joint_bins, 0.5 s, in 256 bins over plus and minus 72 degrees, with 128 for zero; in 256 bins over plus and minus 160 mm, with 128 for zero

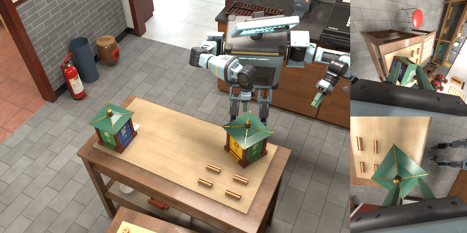R joints 138 11 -98 74 -64 94 147, 514 -30 333, 0 1 -100, -100 -8 0, 48. L joints 104 78 -56 119 -83 70 98, 482 315 346, 57 -42 -71, 57 -41 71, 40. Torso joints 453. Base. Camera 1816 -20 1609, -67 -20 -72, -20 98 -9

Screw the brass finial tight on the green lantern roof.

132 135 131 141 131 129 135 112 128 128 128 128 128 128 128 92 128 128 128 128
